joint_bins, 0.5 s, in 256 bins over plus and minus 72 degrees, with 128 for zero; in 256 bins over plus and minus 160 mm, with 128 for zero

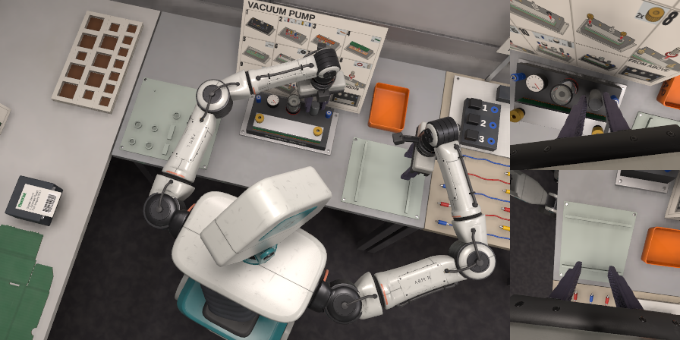R joints 103 49 -86 90 99 -104 120, 490 -277 982, 0 0 -100, 98 22 0, 56. L joints 99 7 -90 57 97 -96 -94, 560 42 938, 0 0 -100, 58 -81 0, 35. Torso joints 292. Base. Camera -69 -76 2267, 26 14 -96, 45 -89 -1

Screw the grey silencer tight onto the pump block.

128 128 128 128 128 128 128 112 130 129 124 129 131 130 234 70 129 128 128 128
